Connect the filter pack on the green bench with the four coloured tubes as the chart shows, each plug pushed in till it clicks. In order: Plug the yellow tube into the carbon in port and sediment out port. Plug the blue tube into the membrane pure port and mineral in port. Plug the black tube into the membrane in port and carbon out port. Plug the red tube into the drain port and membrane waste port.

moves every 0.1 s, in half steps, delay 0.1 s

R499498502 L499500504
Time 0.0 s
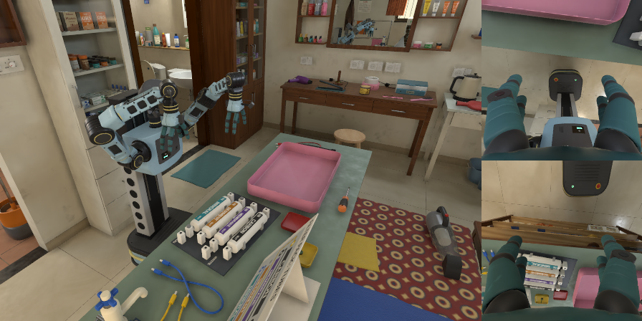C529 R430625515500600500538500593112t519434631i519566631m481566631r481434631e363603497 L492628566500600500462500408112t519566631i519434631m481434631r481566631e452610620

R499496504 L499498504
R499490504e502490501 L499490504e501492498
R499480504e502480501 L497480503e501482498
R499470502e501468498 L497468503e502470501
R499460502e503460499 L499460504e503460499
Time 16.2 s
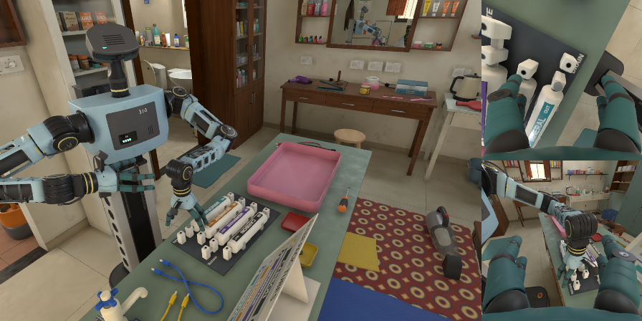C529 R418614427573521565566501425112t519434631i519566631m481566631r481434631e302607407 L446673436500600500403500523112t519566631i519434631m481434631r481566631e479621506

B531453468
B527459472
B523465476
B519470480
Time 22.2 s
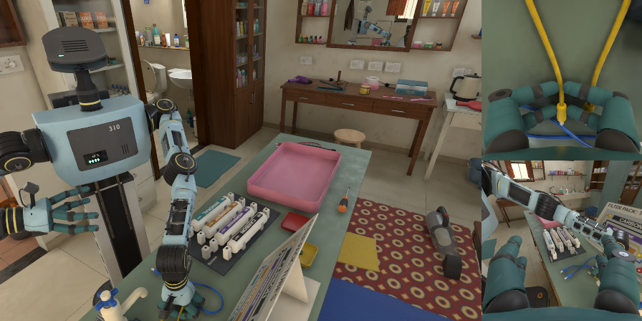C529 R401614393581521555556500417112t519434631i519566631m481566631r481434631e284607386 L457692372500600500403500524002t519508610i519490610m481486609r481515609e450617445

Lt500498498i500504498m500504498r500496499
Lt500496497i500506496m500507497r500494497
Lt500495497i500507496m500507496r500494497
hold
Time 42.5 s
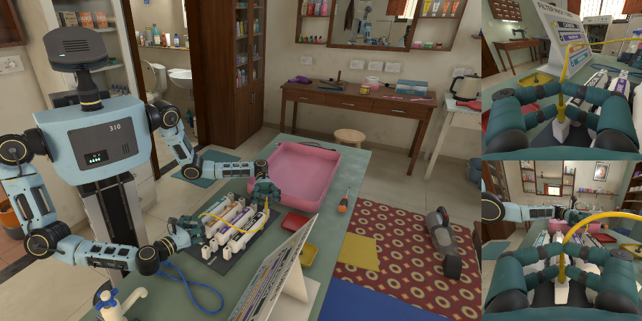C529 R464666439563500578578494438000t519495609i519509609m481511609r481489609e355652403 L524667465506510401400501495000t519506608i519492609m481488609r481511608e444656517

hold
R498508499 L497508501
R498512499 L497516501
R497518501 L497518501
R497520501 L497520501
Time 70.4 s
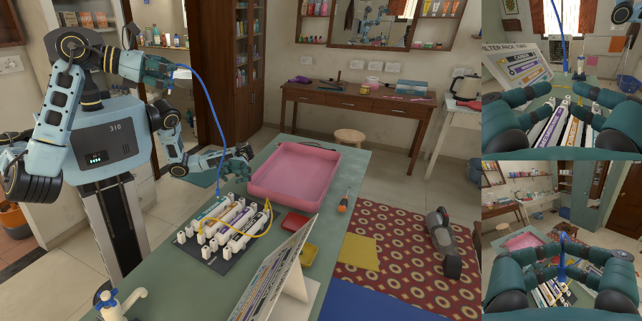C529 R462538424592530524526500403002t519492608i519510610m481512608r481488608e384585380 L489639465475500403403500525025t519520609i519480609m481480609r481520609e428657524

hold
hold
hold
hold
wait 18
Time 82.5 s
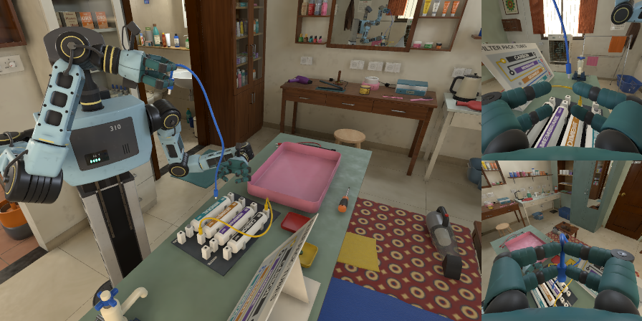C529 R462538424592529524526500403001t519492609i519510608m481512608r481488608e384585380 L489639465475500403403500525025t519520609i519480609m481480609r481520609e428657524

hold
Ri500491494
hold
hold
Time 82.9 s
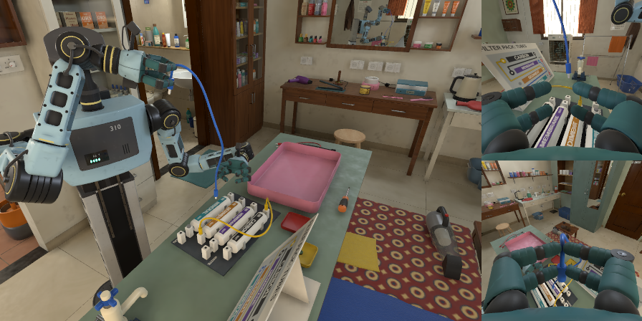C529 R462538424592529524526500403001t519492609i519509608m481512608r481488608e384585380 L489639465475500403403500525025t519520609i519480609m481480609r481520609e428657524

hold
hold
hold
hold
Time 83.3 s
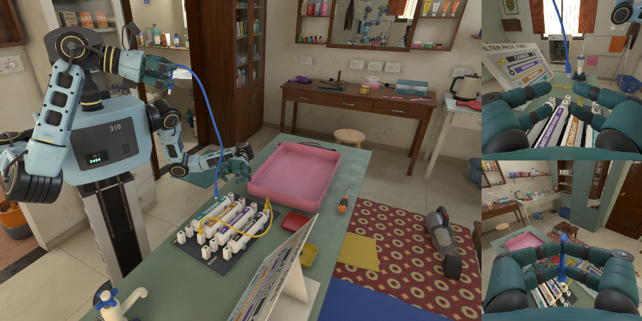C529 R462538424592530524526500403001t519492609i519509608m481512608r481488608e384585380 L489639465475500403403500525025t519520609i519480609m481480609r481520609e428657524

hold
hold
hold
hold
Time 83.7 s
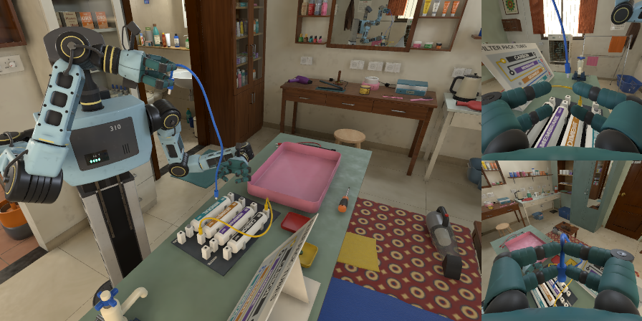C529 R462538424592530524526500403001t519492609i519509608m481512608r481488608e384585380 L489639465475500403403500525025t519520609i519480609m481480609r481520609e428657524

L489494483504496501500
L480486463506492500500
L467478439510486502500
L460472423513480500500
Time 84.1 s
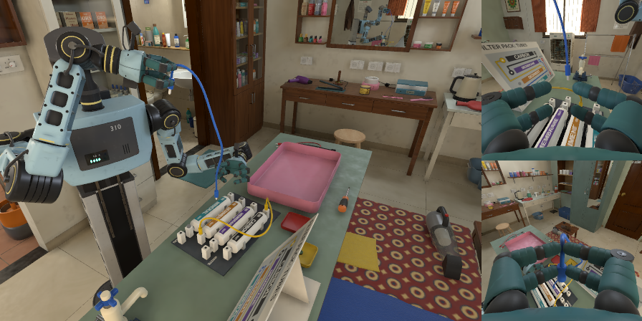C529 R462538424592530524526500403001t519492609i519509608m481512608r481488608e384585380 L486637458480504402402498520025t519520609i519480609m481480609r481520609e425657522

L457470416515478501500
Rr500509494 L461470417513478500500
L467474434511482500500e467502475
L475480452506486500500
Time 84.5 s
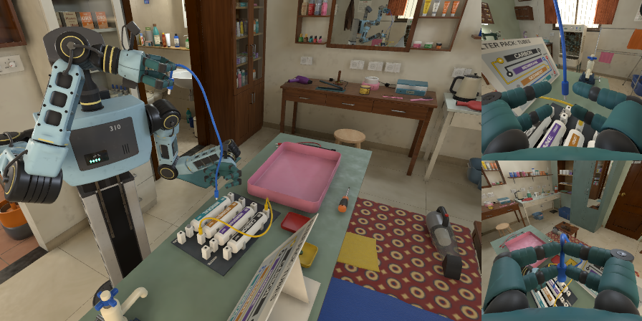C529 R462538424592530524526500403001t519492609i519509608m481512608r481488608e384585380 L480633446491511401400497509025t519520609i519480609m481480609r481520609e417658519

L485486473
hold
hold
hold
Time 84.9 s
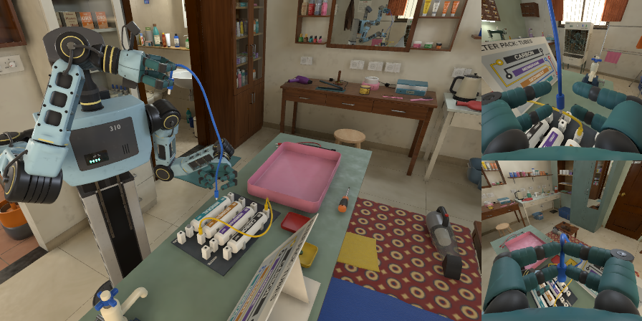C529 R462538424592530524526500403001t519492609i519509608m481512608r481488608e384585380 L478632442494513401400497505025t519520609i519480609m481480609r481520609e416658517

hold
hold
L496500500
L496502500
hold
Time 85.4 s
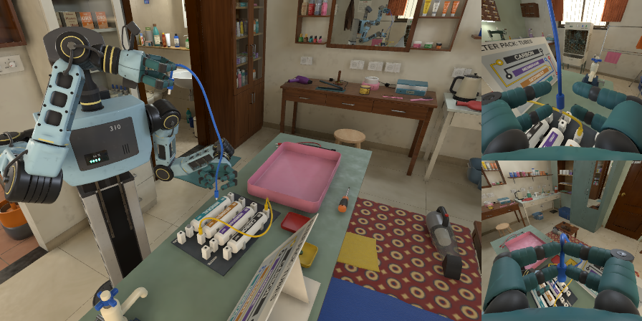C529 R462538424592530524526500403001t519492609i519509608m481512608r481488608e384585380 L478632442494512401400497505025t519520609i519480609m481480609r481520609e415658517

hold
hold
hold
hold
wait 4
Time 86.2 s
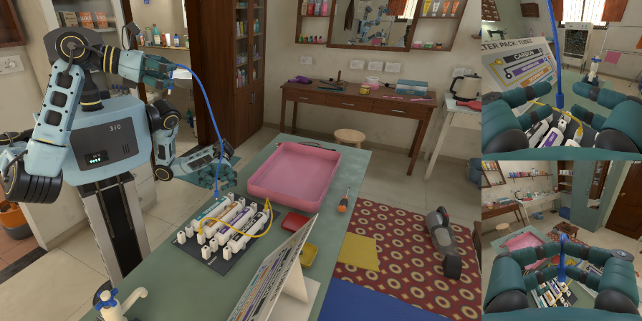C529 R462538424592530524526500403001t519492609i519509608m481512608r481488608e384585380 L478632442494512401400497505025t519520609i519480609m481480609r481520609e415658517

hold
hold
hold
hold
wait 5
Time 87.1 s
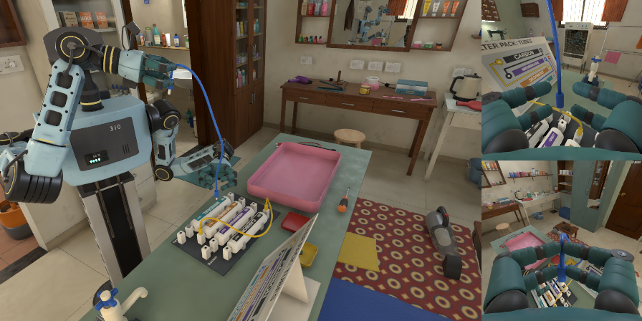C529 R462538424592529524526500403001t519492609i519509608m481512608r481488608e384585380 L478632442494512401400497505025t519520609i519480609m481480609r481520609e415658517

hold
hold
hold
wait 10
L499500491502500501500
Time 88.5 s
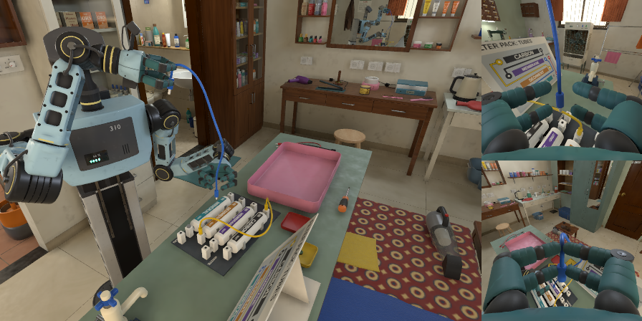C529 R462538424592529524526500403002t519492609i519509608m481512608r481488608e384585380 L478632442494512401400497505025t519520609i519480609m481480609r481520609e415658517

L498502482504500501500
L499502474503500503500
L500502470502500505500
L500504472503500503500
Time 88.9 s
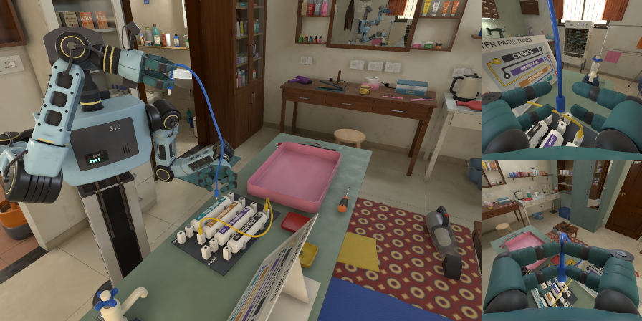C529 R462538424592529524526500403002t519492609i519509608m481512608r481488608e384585380 L479633437494514401400494505025t519520609i519480609m481480609r481520609e417658515

L498502478503500503500
hold
hold
hold
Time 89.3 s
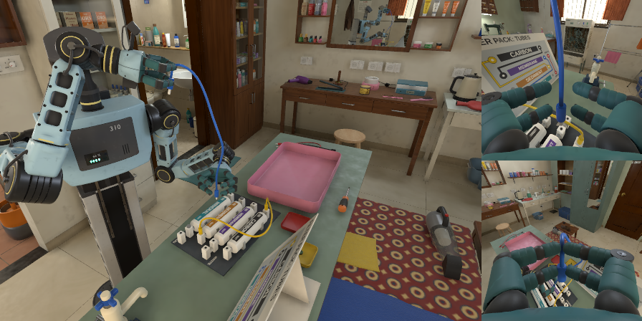C529 R462538424592529524526500403002t519492609i519509608m481512608r481488608e384585380 L479633435494515401400493505025t519520609i519480609m481480609r481520609e418659514

Lt500495500i500505500m500505500r500495500
hold
Lt500495500i500505500m500505500r500495500
Lt500495500i500505500m500505500r500495500
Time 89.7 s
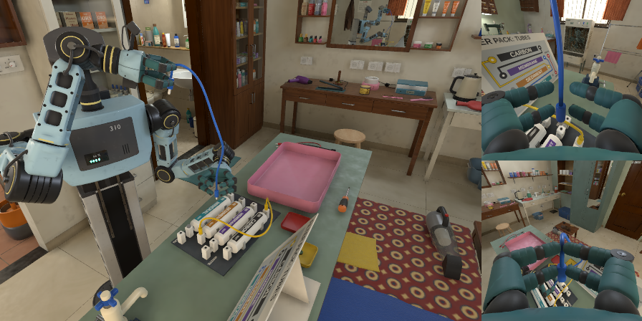C529 R462538424592530524526500403002t519492609i519509608m481512608r481488608e384585380 L479633435494515401400493505014t519515609i519485609m481485609r481515609e418659514

Lt500495500i500505500m500505500r500495500
Lt500495500i500505500m500505500r500495500
Lt500495500i500505500m500499500r500501500
Lt500495500i500505500
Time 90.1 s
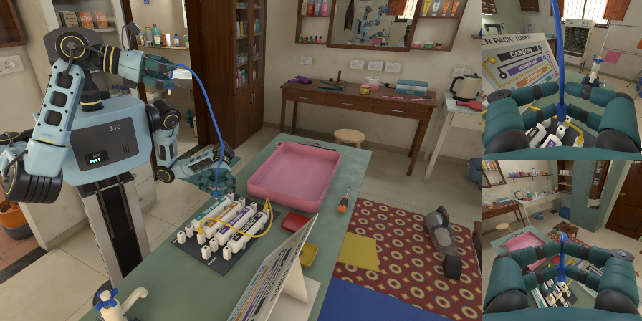C529 R462538424592529524526500403002t519492609i519509608m481512608r481488608e384585380 L478633435494515401400493505004t519510609i519489609m481487610r481513610e418659514

Lt500495500i500505500
Lt500499499i500502499m500502499r500498499
Lt500497497i500505496m500506497r500494497
Lt500495495i500507494m500508496r500492496
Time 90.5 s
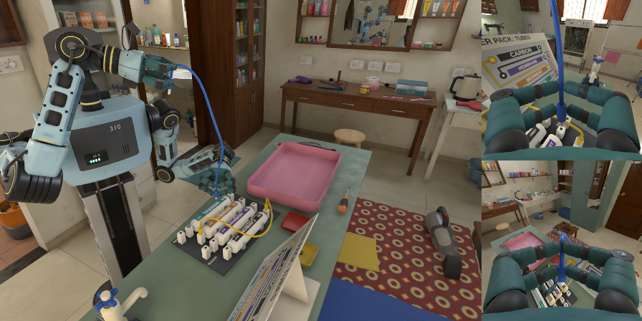C529 R462538424592529524526500403002t519491610i519509608m481512608r481488608e384585380 L479633435494515401400493505004t519509610i519490610m481487609r481513609e418659514

Li500508494m500508496r500492496
hold
L498500499
hold
hold
L497498501
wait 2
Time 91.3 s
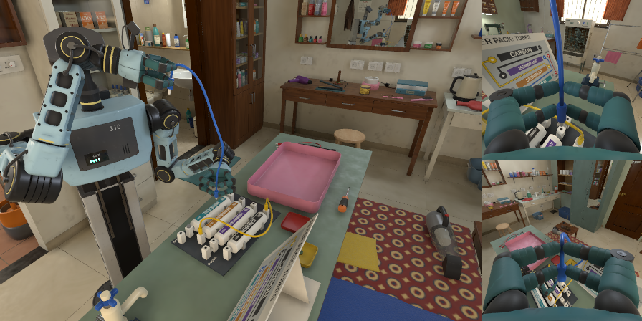C529 R462538424592530524526500403002t519491610i519509608m481512608r481488608e384585380 L479633435494515401400493505003t519509609i519490610m481488609r481512609e418659514

hold
L497498501
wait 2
R495496496499494502500 L497478501501504498500t500493495i500510493m500509494r500491494
R491498490500486506500 L499454502501508498500m500510493r500490493
R484524479496476511500 L502430501501512496500i500511492
R478558466494470517500 L504420500501514496500
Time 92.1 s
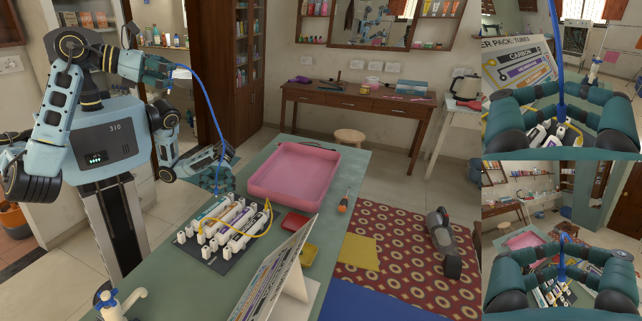C529 R461538423590532529530500405002t519491610i519509608m481512608r481488608e383586380 L479628435491516402401494508003t519509609i519490609m481488609r481512609e425659514

R475590459492470521500 L505424498501514496500
R474610456490472522500e469566474 L505436498499510497500
R473622458488476521500e463568473 L505448498499508497500
R474626462487480523500 L504458500499506497500
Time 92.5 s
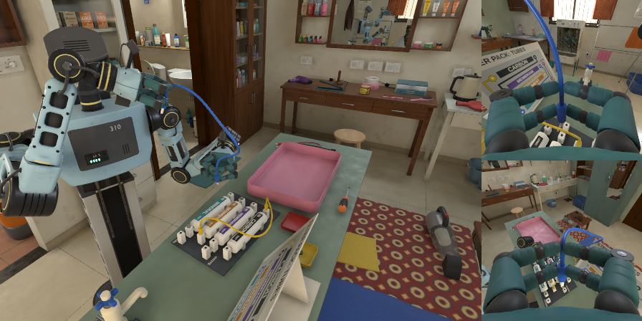C529 R457556416579545543548500412002t519491610i519509608m481512608r481488608e378597375 L480615435483517403401496516003t519509609i519490609m481488609r481512609e439658512

R475628463486484525500 L504464500
R477628464484484526500 L504472500501504496500
R479628464484486526500 L505478498
R478626466481488527500 L505482498501502496500
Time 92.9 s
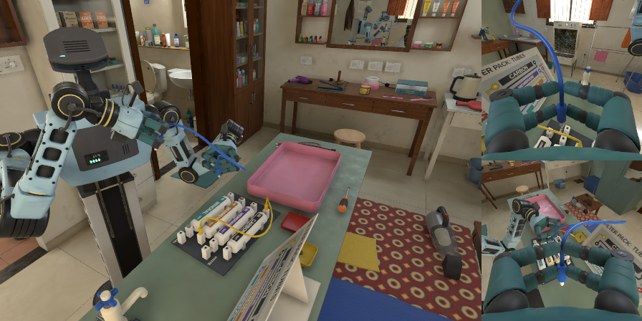C529 R453577410569557545555500417002t519491610i519509608m481512608r481488608e372608372 L481610435481518403402497518003t519509609i519490609m481488609r481512609e446657511

R480626469478490530500 L504486500501502496500
R479626471477490532500 L503492499503502497500
R482618474475490531500 L503498499503502497500e509496493
R485604477476492530500 L503504499503500497500
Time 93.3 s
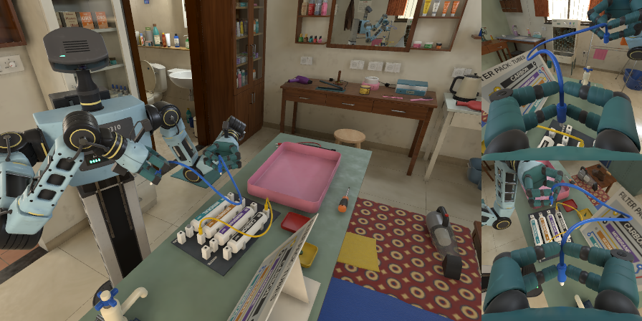C529 R449602404552575540561500421002t519491610i519509608m481512608r481488608e367614371 L482608434480520404402499520003t519509609i519490609m481488609r481512609e450655510

R489580485479494526500 L500508500503500497500
R491556490483496522500 L499510502503500497500
R493530495489498513500 L499508502
R496512499
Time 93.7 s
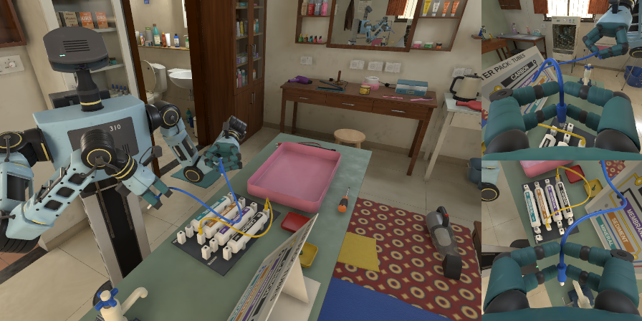C529 R448614401541585534563500423002t519491610i519509607m481512608r481488608e366614371 L483610434480522404402500520003t519509609i519490609m481488609r481512609e449655510

hold
hold
hold
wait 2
R499498504
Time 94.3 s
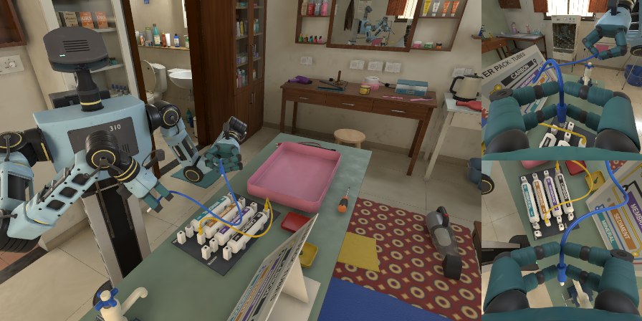C529 R448615401540586533563500423002t519491610i519509607m481512608r481488608e366614371 L483610434480522404402500520003t519509609i519490609m481488609r481512609e449655511

hold
hold
hold
B500500501
